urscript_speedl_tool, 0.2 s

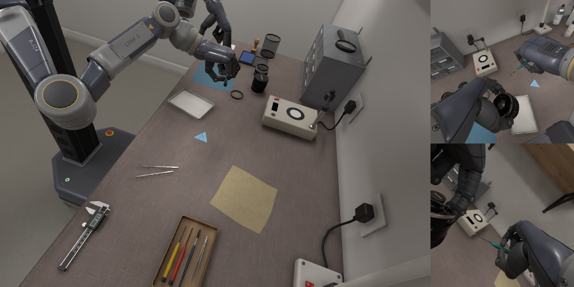R 102 398 594, 42 90 -15, 91 -42 3, 0, tips 18 35 107, 19 54 109, 7 45 64, -10 43 57, -22 42 52. L 38 377 735, -33 91 -27, -92 -25 30, 56, tips 16 -13 125, 24 -83 126, 6 -84 125, -10 -43 55, -22 -42 51. Camera 596, 12 75 65, 99 -16 0

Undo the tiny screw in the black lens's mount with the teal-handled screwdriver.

speedl(in_tool([0.018, 0.041, 0.094, 0.00, 0.00, 0.00]), a=5) # right
rq_move(255) # right
set_thumb([0.000, 0.000, 0.000]) # right
set_index([0.000, 0.000, 0.000]) # right
set_middle([0.000, 0.000, 0.000]) # right
set_ring([0.000, 0.000, 0.000]) # right
set_little([0.000, 0.000, 0.000]) # right
speedl(in_tool([0.000, 0.000, 0.000, 0.00, 0.00, 0.00]), a=5) # left
rq_move(146) # left
set_thumb([0.000, 0.000, 0.000]) # left
set_index([0.000, 0.000, 0.000]) # left
set_middle([0.000, 0.000, 0.000]) # left
set_ring([0.000, 0.000, 0.000]) # left
set_little([0.000, 0.000, 0.000]) # left
